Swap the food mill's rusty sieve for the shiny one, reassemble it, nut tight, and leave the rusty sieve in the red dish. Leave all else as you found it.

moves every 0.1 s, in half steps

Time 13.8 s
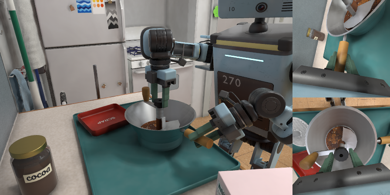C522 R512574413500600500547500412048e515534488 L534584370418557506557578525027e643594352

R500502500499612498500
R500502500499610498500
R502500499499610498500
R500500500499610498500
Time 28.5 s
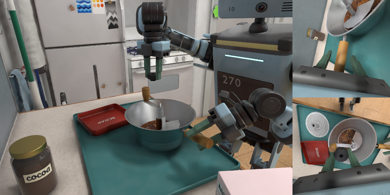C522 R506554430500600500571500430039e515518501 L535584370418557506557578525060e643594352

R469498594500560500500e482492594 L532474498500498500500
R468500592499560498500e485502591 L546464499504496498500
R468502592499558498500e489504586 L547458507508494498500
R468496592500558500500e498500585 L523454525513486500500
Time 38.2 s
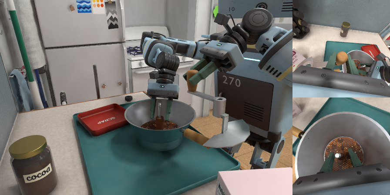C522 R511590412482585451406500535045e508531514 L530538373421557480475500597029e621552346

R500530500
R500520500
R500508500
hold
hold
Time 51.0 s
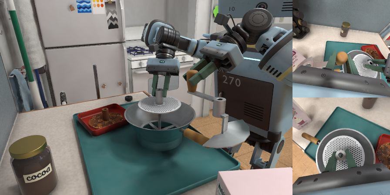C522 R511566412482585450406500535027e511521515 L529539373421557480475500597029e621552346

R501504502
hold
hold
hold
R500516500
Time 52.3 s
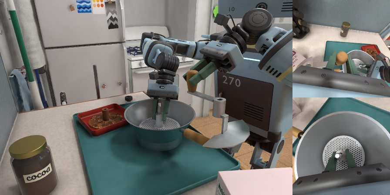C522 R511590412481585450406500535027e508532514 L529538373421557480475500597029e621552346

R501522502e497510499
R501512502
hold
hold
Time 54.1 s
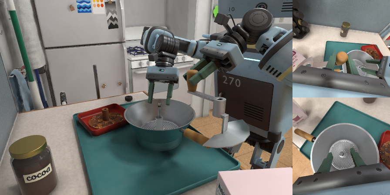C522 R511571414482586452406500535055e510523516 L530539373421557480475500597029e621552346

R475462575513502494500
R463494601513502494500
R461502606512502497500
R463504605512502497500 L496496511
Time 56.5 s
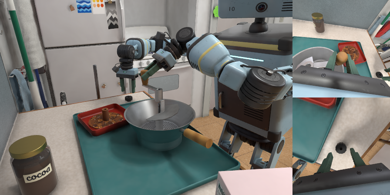C522 R477597511500600500409500541055e521541573 L497552430421557480475500597029e583549385

hold
R502500499
R500510500 L501502502
R500528500 L501508502
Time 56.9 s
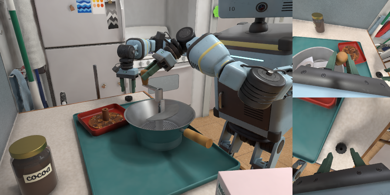C522 R477598511500600500409500541055e521541573 L497552430421557479475500597029e583549385

R499538498 L501512502
R499540498e496504495 L500512500
R499534498e500498500 L500510500
R500528500e500502500 L502512499
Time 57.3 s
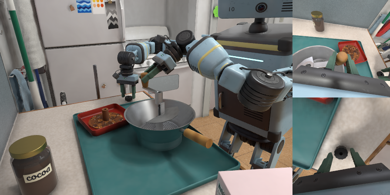C522 R477605510500600500409500541055e521542572 L497555430421557480475500597029e583551384

R500520500
L500506500
hold
hold
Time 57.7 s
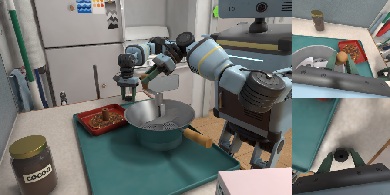C522 R477609510500600500409500541055e521543572 L497556430421557479475500597029e584552384

hold
R500500500500500500460 L501510502
R500500500500500500460 L501524502
R500500500500500500460 L500536500
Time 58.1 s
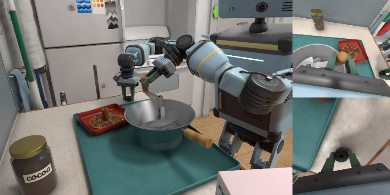C522 R477609510500600500409500541039e521543572 L497560430421557479475500597029e584553384

R501500502500500500460 L501538502
L501534502
R500500500 L501530502
L501524502
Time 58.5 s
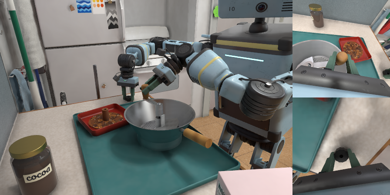C522 R477609510500600500409500541039e521543572 L497567430421557479475501597029e585558383

L500516500
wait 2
L501500502
hold
R500496500 L501500502500500500533
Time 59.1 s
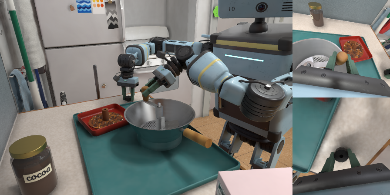C522 R477609510500600500409500541039e521543572 L497569430421557479475500597029e585559383

R501480502500496500500
R501456502500490500500 L503498501
R501430502500472500500 L515488504
R501410502501454502500 L532476507
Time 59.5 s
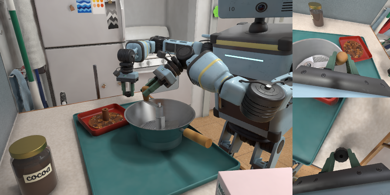C522 R477600510500600500405500531039e521541573 L498568430420557480475500597029e585559383

R503402501501444502500 L554464502497504499500
R503402501502442499500 L564464490492508497500
R502402499502444499500 L554476468483516497500
R500404496502444499500e495466485 L540490453477522498500
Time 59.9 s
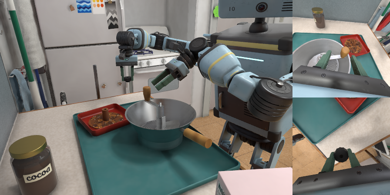C522 R477578511500600499401500489039e521536572 L510561429420557482482507598062e589555375

R503414488503442501500e492464477 L534498445476524496500
R510424478503442501500e490468474 L533500443475526494500
R515436466500442500500e488472470 L531498444474526497500
R518452454500442500500e486474465 L531504444474526497500
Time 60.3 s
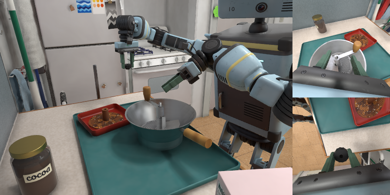C522 R478561506500600500415500447039e519529566 L518561417419557486502526597062e599553362

R521466440500444500500e482476457 L531504444474526497500
R524476427503444501500e483476453 L531506444474524497500
R530488418503442501500e482476447 L529508444475524498500
R533494410500442500500 L529508444475526498500
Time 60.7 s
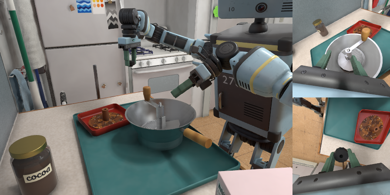C522 R484555490500600501445500416039e516524556 L525562404418556491520544588062e613552350

R534500407499444498500 L532514445475526498500
R533502405500444500500 L530514446475524498500
R533500405500444500500 L528516447475524498500
R532500408500444500500 L529518449475526498500
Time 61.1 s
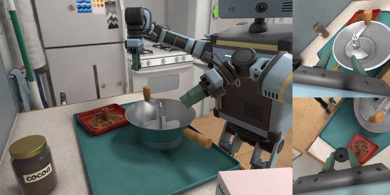C522 R491555472500600501481501402039e512521540 L531564394418556495535557574062e629552342

R532500408500442500500e493486424 L531522448476526500500
R533500405500442500500e498486419 L531524448474526501500
R535500404500444500500e501492416 L530524446474526501500
R534500407498444501500e503496417 L529524449476526500500
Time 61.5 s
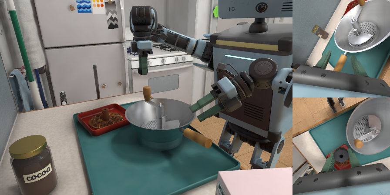C522 R499555449500600500529500404039e511519522 L539570381417556501549571551062e646552338

R532502408500442500500e508498413 L529526449476524500500
R532500408500442500500e513498410 L526522452476524500500
R533498405500444500500 L522518461480520500500
R532502408500444500500 L516512473487512500500
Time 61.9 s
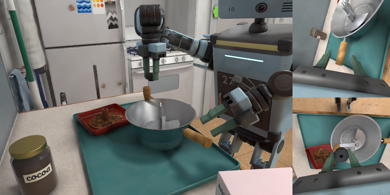C522 R505555431500600500563500422039e514518502 L544574372418557505556577531062e659552336

R529508420498446501500 L509506487493506499500
R522520439498450501500
R513538461500454500500 L498500501
R505552482500458500500
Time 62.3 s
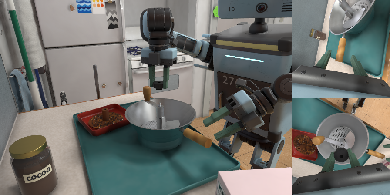C522 R512560415500600500590500457039e519521489 L546575370418557506557578525062e660552336

R499552494498466501500
R499542498498474501500
R500524500500486500500
hold
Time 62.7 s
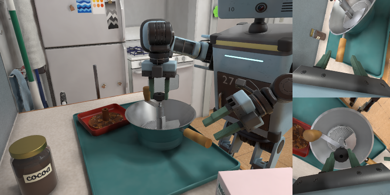C522 R512569414500600499597500475039e517527489 L546575370418558506557578525062e660552336

hold
R503504503 L489508501
R505508506 L478516499
R503512505 L470522501500502500500
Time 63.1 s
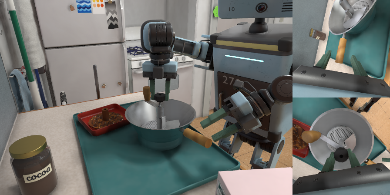C522 R512570414500600500597500476039e516527490 L544577370418558506557578525062e658553336

R499512503 L466524503
R500512500 L466522503
R500512500 L470520501e473504504
R500510500 L477516502
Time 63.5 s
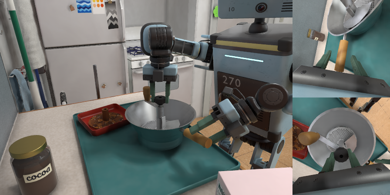C522 R512573415500600500597500476039e516528491 L536582370419558507557578525062e651555337

R500510500 L482512504
R500508500 L490510502
hold
hold
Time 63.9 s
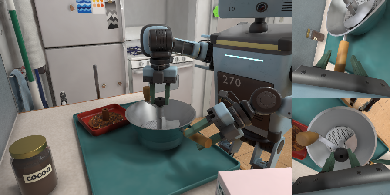C522 R512574415500600500597500475039e516529491 L534584370419558507557578525062e649556337

hold
R500502500500542500500 L500500500500500500460
R500502500500586500500 L500500500500500500460
R500502500500604500500e503486501 L500500500500500500460
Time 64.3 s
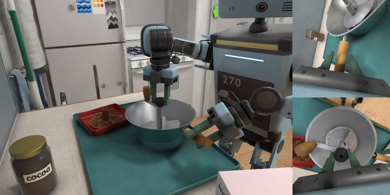C522 R512574414500600500579500439039e516528491 L534584370418558507557578525039e649556337

R500502500500610500500 L500500500500500500460
R498502501499612498500 L500498500500500500468
R498502501499612498500
R498502501499610498500
